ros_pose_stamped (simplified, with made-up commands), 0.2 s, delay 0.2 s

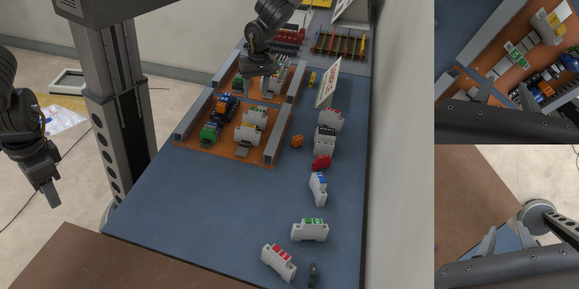R 301 -459 173, 0 0 -100, -99 13 0, 42. L 340 220 99, 0 0 -100, -59 -81 0, 52. Base. Camera 855 -594 712, -48 58 -66, 77 64 1
right_pose: {position: {x: 0.3012, y: -0.4594, z: 0.1730}, orientation: {x: 0.661, y: -0.751, z: -0.001, w: 0.000}}
right_gripper: {position: 0.0419}
left_pose: {position: {x: 0.3402, y: 0.2204, z: 0.0995}, orientation: {x: 0.951, y: -0.311, z: 0.001, w: 0.000}}
left_gripper: {position: 0.0516}
base: {forward: 0.0000, left: 0.0000, turn_left: 0.000}

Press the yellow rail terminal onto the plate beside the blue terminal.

right_pose: {position: {x: 0.3009, y: -0.4597, z: 0.1730}, orientation: {x: 0.661, y: -0.750, z: 0.000, w: 0.000}}
left_pose: {position: {x: 0.3643, y: 0.3735, z: 0.0994}, orientation: {x: 0.996, y: -0.093, z: 0.001, w: 0.001}}
base: {forward: -0.0001, left: 0.0000, turn_left: 0.000}
